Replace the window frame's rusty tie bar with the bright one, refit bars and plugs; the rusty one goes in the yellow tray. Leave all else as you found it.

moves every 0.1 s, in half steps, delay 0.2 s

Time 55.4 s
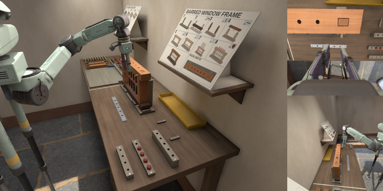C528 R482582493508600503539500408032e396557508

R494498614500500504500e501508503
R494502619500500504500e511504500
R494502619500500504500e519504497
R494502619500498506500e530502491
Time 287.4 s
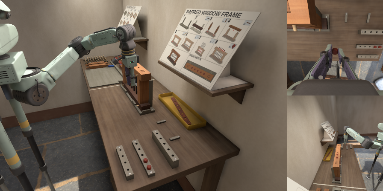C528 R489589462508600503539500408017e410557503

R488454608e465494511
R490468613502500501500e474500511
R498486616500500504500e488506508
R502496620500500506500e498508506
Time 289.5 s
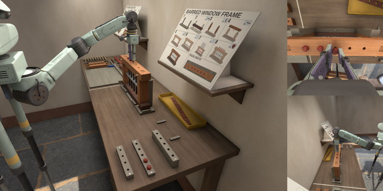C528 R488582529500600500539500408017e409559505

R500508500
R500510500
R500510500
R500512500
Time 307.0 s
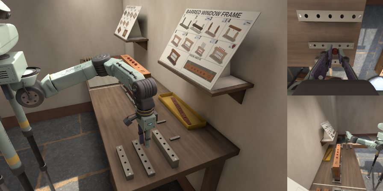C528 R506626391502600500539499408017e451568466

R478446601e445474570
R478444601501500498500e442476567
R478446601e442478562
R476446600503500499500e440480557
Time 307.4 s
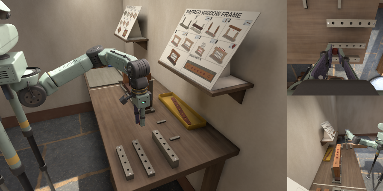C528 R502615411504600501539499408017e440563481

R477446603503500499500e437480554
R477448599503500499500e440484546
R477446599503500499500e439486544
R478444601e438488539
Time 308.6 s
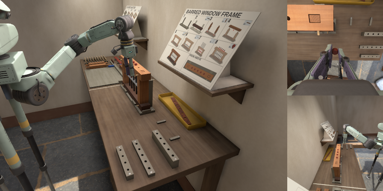C528 R488582474508600503538500408017e405555504

R537492609499500508500
R543498600498500510500
R536502580499500508500
R525504554500500504500
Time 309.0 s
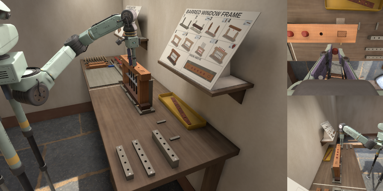C528 R493578496504600500538499408017e411556502

R515502528
R507500509502498501500
hold
R501500498502500501500
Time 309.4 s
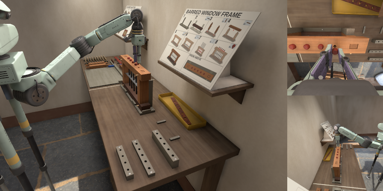C528 R497578506500600499538499408017e416557499

hold
R500504500
R500508500
R500510500
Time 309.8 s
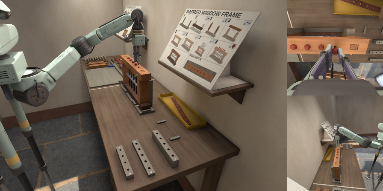C528 R497578506500600500539500408017e416557499

R500512500e494500504
R500512500
R500512500
R500510500
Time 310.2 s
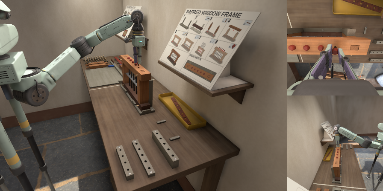C528 R497580506500600500539500408017e415557500

R500510500
R500508500
R500508500
R500508500
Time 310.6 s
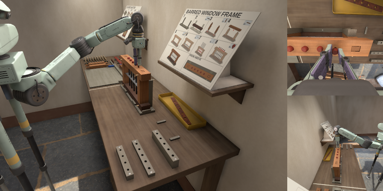C528 R497582506500600500539500408017e415558501

R500510500
R500512500
R500510500
R500506500
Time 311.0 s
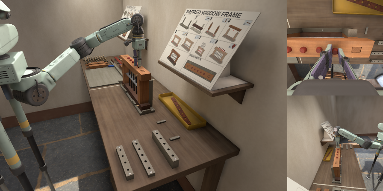C528 R497584506500600500539500408017e415559502

hold
hold
R500502500500500500510
R500502500500500500509
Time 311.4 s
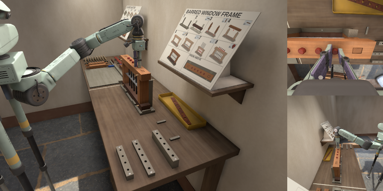C528 R497585506500600500539500408017e414560502

hold
hold
R500496500
R499482497
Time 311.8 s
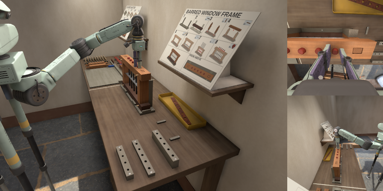C528 R497586506500600500539500408026e414560502

R498468490501500498514
R493468471502500496500
R486478451502500494500e474482505
R479486426504500491500
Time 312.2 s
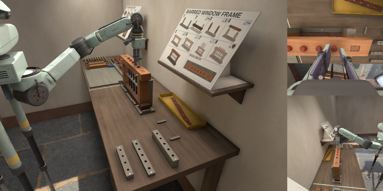C528 R497581504501600501539500408033e414558501

R473490409505500487500
R470490399505500487500
R469490396504500486500e472486506
R469490396503500488500e476482501
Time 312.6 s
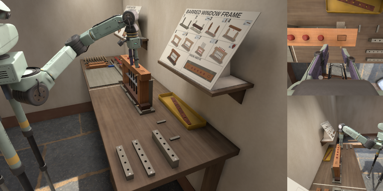C528 R492578486510599505539501408040e406555504

R470492399503500488500e482480497
R471492402503500488500e490480492
R474492407503500488500e496480490
R479494424504500491500e500482489
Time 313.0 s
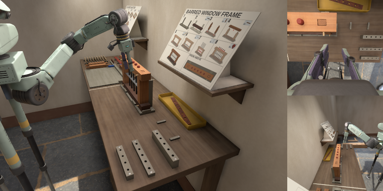C528 R485577465519598508539500408040e402551503

R485496448502500494500e501486492
R493498475
R498498490498502499500
R501500498
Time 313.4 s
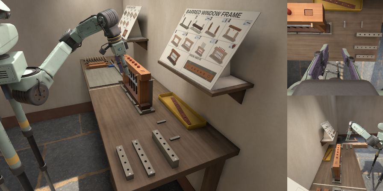C528 R482576454524597511539501408040e402548501

hold
hold
hold
hold
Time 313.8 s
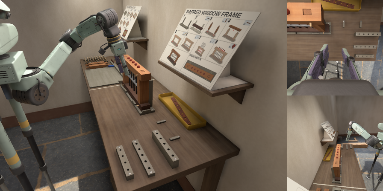C528 R482576454524597510538500408040e402548501

hold
hold
hold
hold
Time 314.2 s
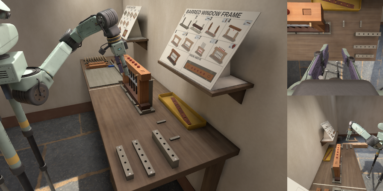C528 R482576454524597510538500408040e402548502

hold
hold
hold
hold
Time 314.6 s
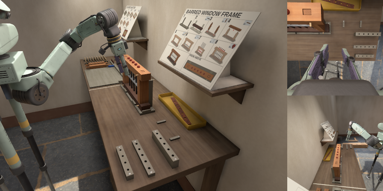C528 R482576454524597510538500408040e402548502

done
